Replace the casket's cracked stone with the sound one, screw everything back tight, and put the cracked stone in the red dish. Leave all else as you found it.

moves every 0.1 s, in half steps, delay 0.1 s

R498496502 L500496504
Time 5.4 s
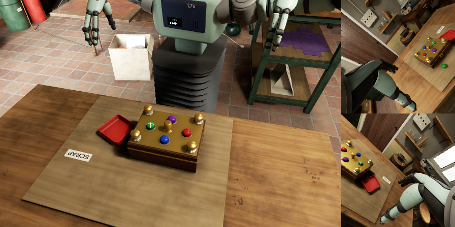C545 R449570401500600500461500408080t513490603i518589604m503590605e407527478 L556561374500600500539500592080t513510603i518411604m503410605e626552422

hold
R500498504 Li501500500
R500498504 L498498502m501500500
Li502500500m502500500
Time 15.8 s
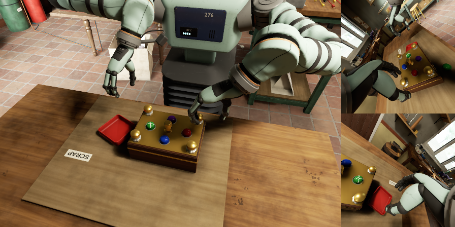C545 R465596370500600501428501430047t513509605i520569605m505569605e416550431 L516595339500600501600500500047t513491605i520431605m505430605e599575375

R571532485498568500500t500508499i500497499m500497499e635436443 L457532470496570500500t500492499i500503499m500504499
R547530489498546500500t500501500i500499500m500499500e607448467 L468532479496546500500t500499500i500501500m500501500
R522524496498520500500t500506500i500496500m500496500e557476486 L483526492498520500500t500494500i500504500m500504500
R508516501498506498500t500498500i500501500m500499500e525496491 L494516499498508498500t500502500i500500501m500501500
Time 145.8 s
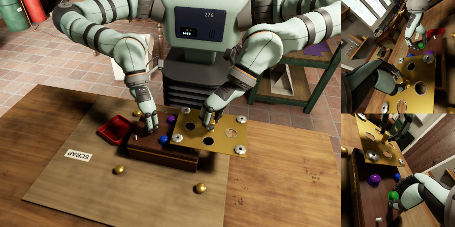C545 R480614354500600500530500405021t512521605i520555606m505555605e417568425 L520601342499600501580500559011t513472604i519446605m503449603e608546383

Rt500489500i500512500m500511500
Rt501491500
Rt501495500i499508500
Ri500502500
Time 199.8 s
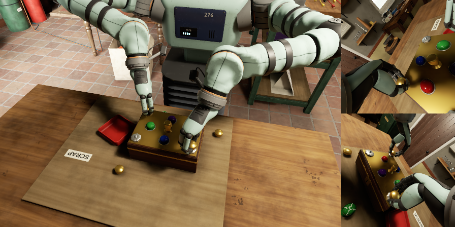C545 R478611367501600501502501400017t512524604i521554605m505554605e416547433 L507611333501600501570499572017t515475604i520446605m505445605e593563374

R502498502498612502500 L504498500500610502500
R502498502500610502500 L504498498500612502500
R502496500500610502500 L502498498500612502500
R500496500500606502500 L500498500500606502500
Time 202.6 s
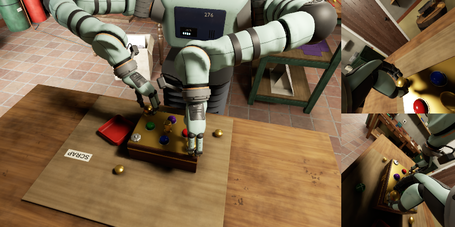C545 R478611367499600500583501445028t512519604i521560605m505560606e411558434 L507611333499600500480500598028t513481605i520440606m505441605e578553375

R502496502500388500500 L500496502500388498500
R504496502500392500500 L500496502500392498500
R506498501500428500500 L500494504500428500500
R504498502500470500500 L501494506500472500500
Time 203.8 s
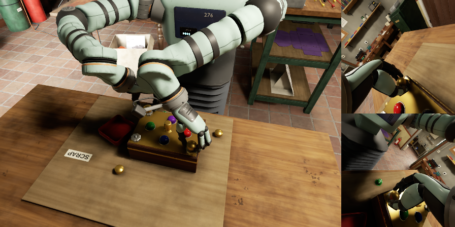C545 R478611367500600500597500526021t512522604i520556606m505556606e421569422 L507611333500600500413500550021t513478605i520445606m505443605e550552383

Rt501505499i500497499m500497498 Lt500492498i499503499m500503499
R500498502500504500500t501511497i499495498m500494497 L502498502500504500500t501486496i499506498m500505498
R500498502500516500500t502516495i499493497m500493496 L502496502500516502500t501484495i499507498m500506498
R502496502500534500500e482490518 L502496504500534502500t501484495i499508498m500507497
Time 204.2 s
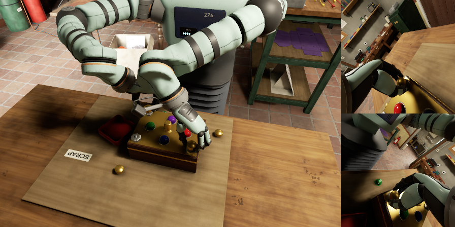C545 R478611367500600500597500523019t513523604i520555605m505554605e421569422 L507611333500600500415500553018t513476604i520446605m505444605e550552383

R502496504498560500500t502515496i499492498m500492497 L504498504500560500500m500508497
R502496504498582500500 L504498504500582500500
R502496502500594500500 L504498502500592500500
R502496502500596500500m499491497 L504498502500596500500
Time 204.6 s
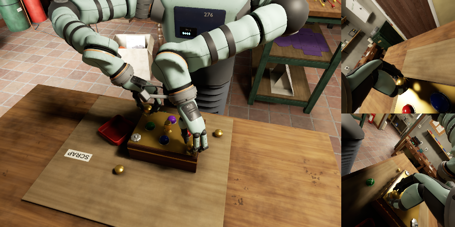C545 R478611367499600500596501473018t512524604i520555605m506555605e414565429 L507611333501600500451500587017t514476604i520446605m505445605e562550379

R502496502498594500500 L504498502500596502500
R502496504498594500500 L504498502502594502500
R502496504500594498500 L504498502502594500500
R502496504500594498500 L504498502500596500500
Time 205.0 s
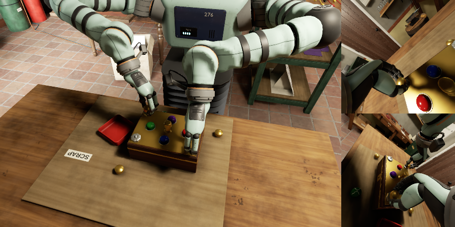C545 R478611367499600500555501416018t512524604i520555605m505554605e411554435 L507611333501600500520499598017t514476604i520446605m505445605e582556375

R502496504498596500500e544452474 L504498502500596502500
R502496502498596502500 L504498502500596502500
R502496502500594502500 L502498502500594502500
R502496502500596502500 L502498500502594502500
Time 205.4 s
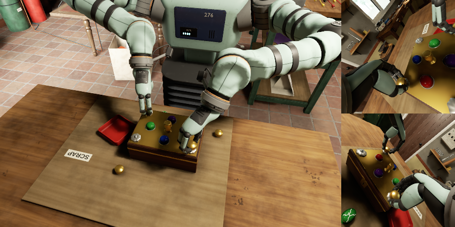C545 R478611367501600500486500401018t511524604i520555605m505554605e420543431 L507611333501600500580500560017t514476604i520446605m505445605e594565374

R502496502500596502500 L502498500502594500500t498485496m500506498
R500494502500588502500 L500498502500588502500
R500494502498556504500t505515496 L500498502500556502500
L500498502500522500500
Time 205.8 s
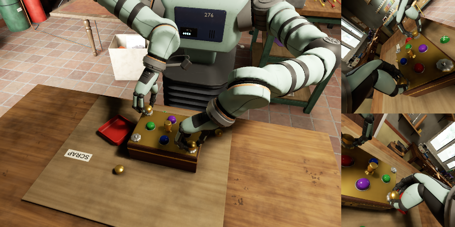C545 R478611367501600500429500430017t510524604i520554605m505554606e437534423 L508610333500600500600500500017t515475604i520445606m505445605e590574373

hold
L498498504502500500500
Lt496486495i499509497
L500498502
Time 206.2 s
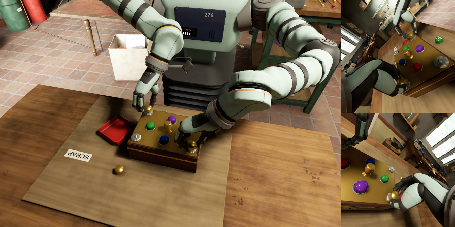C545 R478611367499600499426499432017t511524604i520554605m505554605e441533422 L508610333500600500600500495017t515475604i520445606m505445605e589575373

Rt506515495
R500498502500518500500 L500498502500516500500
R500498502500548500500 L500498502500546500500
R500496502500550500500 L500498502500550500500
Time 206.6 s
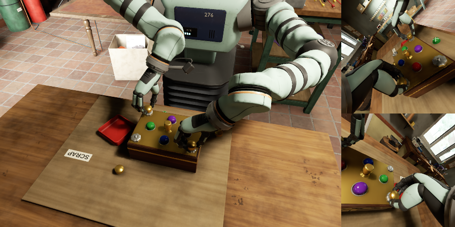C545 R478611367499600500420499440017t511524604i520554605m505554605e442532421 L508610333500600500599500486017t514475604i521446605m505445605e587575373

R500496502500526500500 L500498502498528500500
R500498502
hold
hold
hold
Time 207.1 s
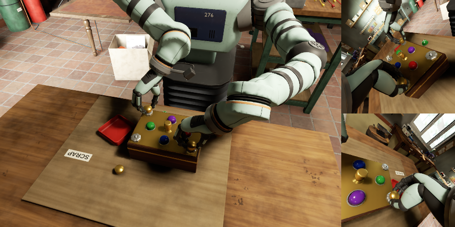C545 R478610367499600500411499455017t511524604i520554605m505554605e449531420 L508610333500600500595500468017t514475604i521446605m505445605e581576373

Rt507515495i498492497
hold
R498498504
hold
hold
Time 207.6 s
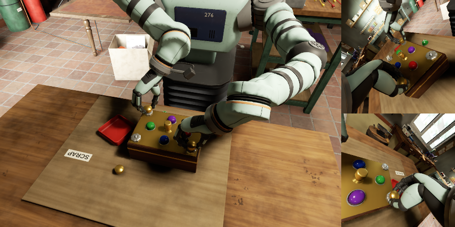C545 R478611367499600500411499455017t513524604i520554605m505554605e449531420 L508610333500600500595500468017t514475604i521446605m505445605e581576373

L500498502500532500500
L500498502500558500500
L498498504500542500500
Rt504515496 L501498506500516500500
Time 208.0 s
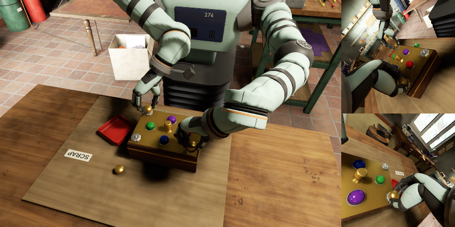C545 R478611367499600500411499455017t514524604i520554605m505553605e449530420 L507611333500600500583500444017t514475604i521445605m505445605e571575373

hold
R500498502 L500498504
Lt495486496
hold
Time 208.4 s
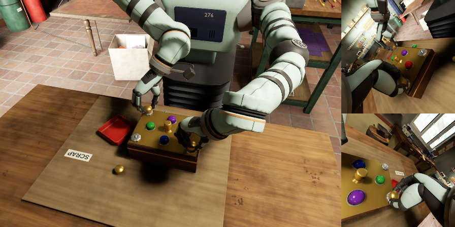C545 R478610367499600500411499455017t513524604i520554605m505553605e449530420 L507611333500600500582500443017t514475604i521445605m505445605e570575373

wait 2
R500498502500532500500
R500498502500558500500
R500498502500542500500
R500498502500516500500
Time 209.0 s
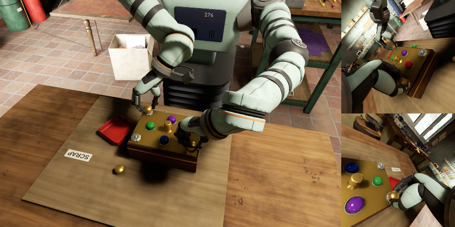C545 R478610367500600500403500475017t513524604i520554605m505553605e455530419 L507610333500600500582500443017t514475604i521445605m505445605e570575373

hold
hold
Rt504512497i499494499m500494498 Lt496489496i499506498m500504498
Rt501504499i500498499m500498499 Lt499496499i499502499m500502499e488508501
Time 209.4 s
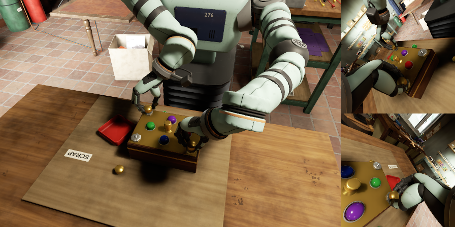C545 R478610367500600500402500482017t512524604i520554605m505553605e457530419 L507610333500600500582500443017t514475604i521445605m505445605e570575373

Rt500499500i500501500m500501500 Lt500501500i500499500m500499500
Rt500499500m500501500 Lt500501500i500499500m500499500
Rt500498500i500502500m500502500 Lt500502500i500498500m500498500
Rt501498500i500502500m500502500 Lt500502500i500498500m500497500
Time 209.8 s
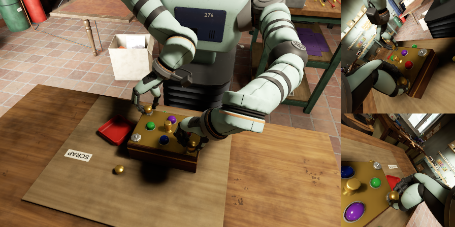C545 R478611367500600500402500482021t511522604i520556605m505555606e457530419 L507611333500600500582500443021t514478605i521443605m505444605e570576373

Rt501494500i500506500m500507500 Lt499506500i500494500m500494500
Rt501490500i500510500m500511500 Lt499510500i500491500m500490500
Rt501492500i500508500 Lm500492500
Li499495500
Rt500498500
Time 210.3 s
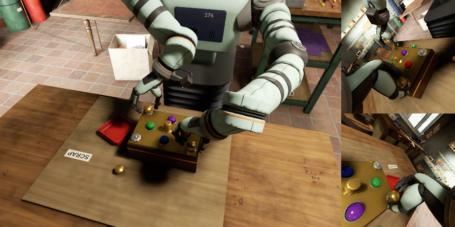C545 R478611367500600500402500482038t512514604i520565605m505565606e457530419 L507611333500600500582500443038t513486605i521435605m505435605e570576373

hold
hold
hold
R500494502 L500494504e486506503
R498476500 L503478506
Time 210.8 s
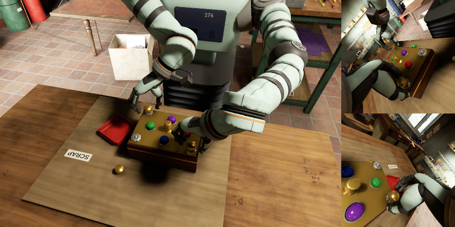C545 R478611367500600500402500482042t513512604i520566605m505567606e457530419 L507611333500600500582500443042t513488605i520434605m505433605e570576373

R496462496500492500500 L505464510500494498500
R488470481500468500500 L516468521500470498500
R480484464500444500500 L527482533500446500500
R475498454500430500500 L534498541500434502500
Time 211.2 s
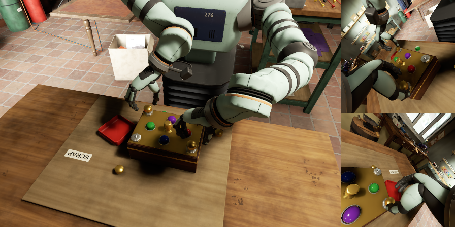C545 R476605364500600501406500466042t513512604i520566605m505567606e454528420 L510605335501600500590499456042t513488605i520434605m505433605e576576373

R473508450498426500500 L536508543500428502500
R469514449498424498500 L536514543500426500500
R469514449500422498500 L535516545502426500500
R469514451500422500500 L535514545502426502500
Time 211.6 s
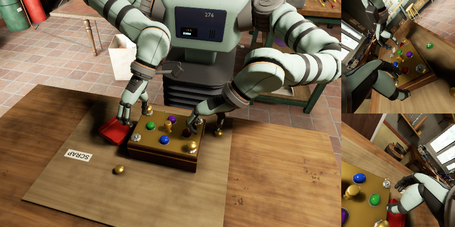C545 R471607352500600501438501421042t513512604i520566605m505567606e436538421 L518608344501600499600499509042t513488605i520434605m505433605e602579375

R469516451498424500500 L537514545500426502500
R471516449498424498500 L536516543500426500500
R471516449498422498500 L534516543502428500500
R471520449498422498500 L532520539502428502500
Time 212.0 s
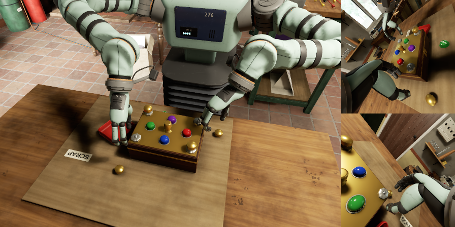C545 R464611340499600501499501400042t513512604i520566605m505567606e422555423 L527612354500600499575500566042t513488605i520434605m505433605e617572382

R473526452498424498500 L530526537502426502500
R478538462498424498500 L523536528502426500500
R486548475498426498500 L514544519500430500500
R493548489498450500500 L507544511500454500500
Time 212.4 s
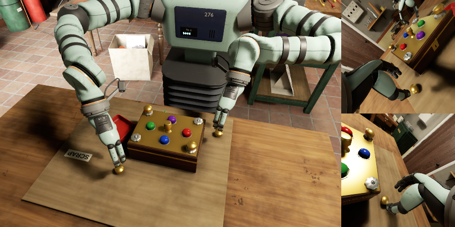C545 R459618331500600501547501412042t513512604i520566605m505567606e422567421 L532619360500600500536500593042t513488605i520434605m505433605e616571381

R498540498498480500500 L503536506500482498500
R500524504 L502522504
R503508506 L500508504
R502500504 L500502502
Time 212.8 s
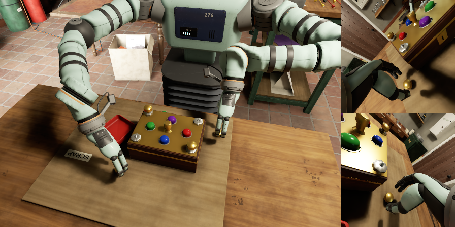C545 R458626330500600500560500420042t513512604i520566605m505567606e425577418 L532626360500600499522500597042t513488605i520434605m505433605e612574379

hold
R500498502
hold
hold
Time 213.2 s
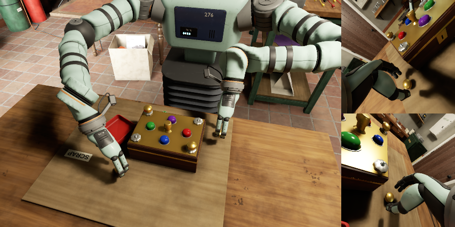C545 R459626330500600500560500420042t513512604i520566605m505567606e425577418 L532627360500600500522500597042t513488605i520434605m505433605e612574379

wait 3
R500494504 L498496504
hold
hold
L500496502
hold
R502500502t500505500i500496500m500495500 L500500502t500495500i500504500m500504500
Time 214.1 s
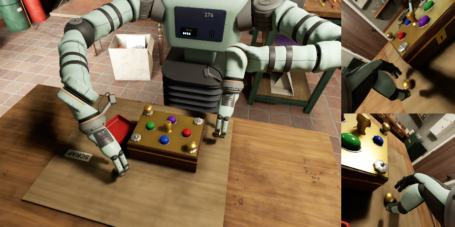C545 R459626330500600500560500420042t513512604i520566605m505567606e425577419 L532626361500600500522500597042t513488605i520434605m505433605e612574379

R502508502t500506500i500495500 L500506502500500502500t500494500i500505500
R502514502m500495500 L498512502i500505500m500505500
R502516502t500505500i500496500m500494500 L498516502t500495500i500505500m500504500
R502516504t500504500i500496500m501494500 L500516502t500496500i500505500m500504500
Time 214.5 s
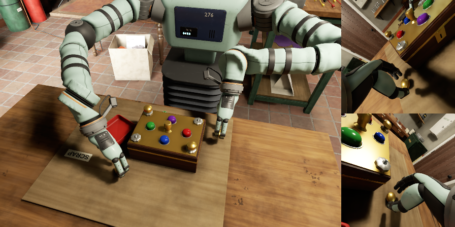C545 R459629330500600500560500420032t513517605i520561605m505562606e425578418 L532629361500600500522500597032t513483605i520438605m505438605e612576379

R500512504t500504500i500496501m501494500 L500512502t499496500i500505500m500504500
R500506504t500504500i500496501m500494500 L500508502t499496500i500505500m500504500
Rt500505500i500495500m500494500 Lt500495500i500505500m500504500
R500498502t500505500i500493500m500494500 Lt500495500i500505500m500504500
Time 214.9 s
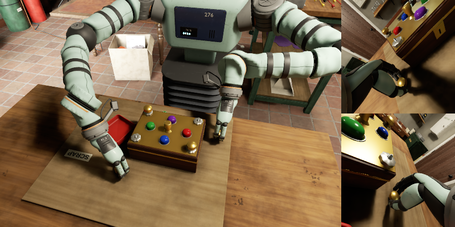C545 R459632330500600500560500420022t513521605i520557606m505555606e426580418 L532632360500600500522500597023t512479605i520444605m505443605e612578379

R500498502t500499500i500493500m500500499 Lt500500499i500500499m500504500
Rt500503499i500498499m500497499 Lt500501499i500499499m500504500
Rt501511497i499497498m499495497 Lt501493498i499504499m500501499
Rt501516496i499496498m499493498 Lt501486497i499507499m500503498
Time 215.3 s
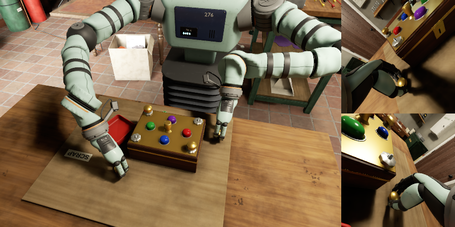C545 R459632330500600500560500420020t513520605i521553606m506553605e426580418 L532632360500600500522500597021t512479604i520445605m505446605e612578379

R500490504 L500490502500498500500t501489498i499505499m500501499
R500472504t501513497m500494498 L500470504500496500500t501489498i499506499m500502499
R500452504500488500500i499494498 L498452502500486500500t501489497i499507498m500504498
R503440506500464500500t500511497 L494440503500460500500t501488497i499508498
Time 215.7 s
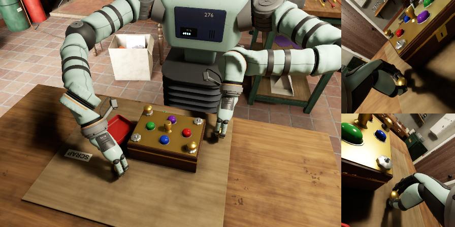C545 R459628330500600500561500421018t513523604i521554606m505553606e425579418 L532628360500600500520500598019t512476604i520445606m505445605e611576379

R507438511500444500500t500512497m500493497 L488438501500438500500t501487496i499509497m500505498
R516440519500434500500t500514496i498493498m500492497 L478440498500430500500t502485496i499510497m500506498
R523446526500434500500t501516495m500491496 L469446495500430498500t502484495
R527454531502438500500i498492498 L463456496502436498500e396402506
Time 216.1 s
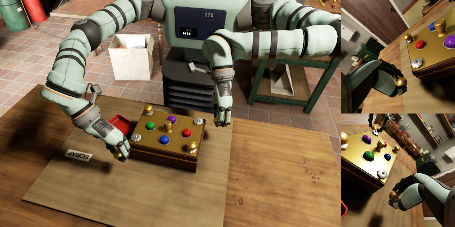C545 R461616332500600500588500453017t513523605i520553605m505553606e431576414 L528616360499600500475500597018t512476604i520446605m505446604e599563375

R532460535502442502500 L458464498502438498500i498510497e381360538
R534462539500440502500e558494476 L455462494500434498500e360350570
R532466543500442500500e558500476 L455458490496436500500e363388582
R528486535502460500500e539506486 L463474492496456500500e403450556
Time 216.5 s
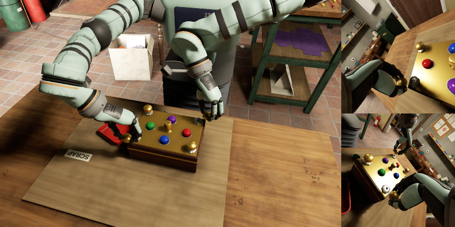C545 R468607339500600499600500497017t513523604i520553606m505553606e441573410 L519609358500600501432500573018t512476604i520445605m505446604e573535383

R520498522502482502500e516510494 L475490494498478500500e446490523
R513502511500494502500e506510497 L490500497500492500500e474506505
R507500507500498500500e506504499 Le490508501
Re506498497 L502498502500500500500
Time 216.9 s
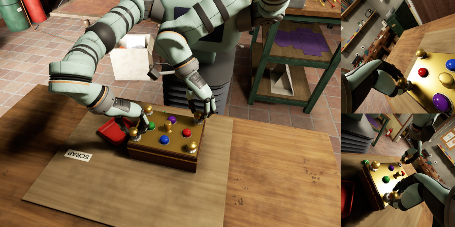C545 R471607342500600500599500511017t513523604i520553606m505553606e444575409 L514607357500600500421500561018t512476604i520445605m505446604e558528391

hold
R503496506
hold
R502498504 L502498502
hold
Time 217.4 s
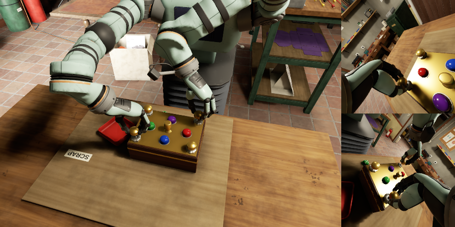C545 R471607343500600500599500511017t513523604i520553606m505553606e443576409 L514607357500600500421500561018t512476604i520445605m505446604e558528391

Lt503484495i498511497
Rt500516495
hold
hold
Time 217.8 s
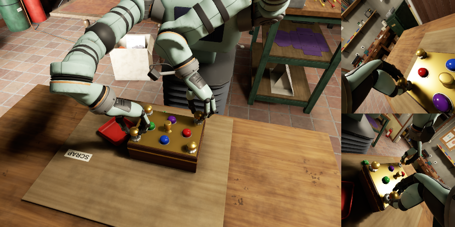C545 R471607343500600500599500511017t513523604i520553606m505553606e443576409 L514607357500600500421500561018t512476604i520445606m505446604e558528391

hold
R503498506
hold
hold
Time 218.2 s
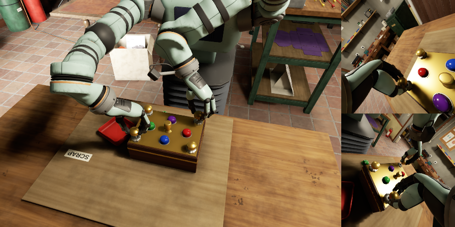C545 R471607343500600500599500511017t513523604i520553606m505553606e443576409 L514607357500600500421500561018t513476604i520445606m505446604e558528391

hold
R503498506 L502500504
R505502506 L504502504500500502500
R505504506 L504506504
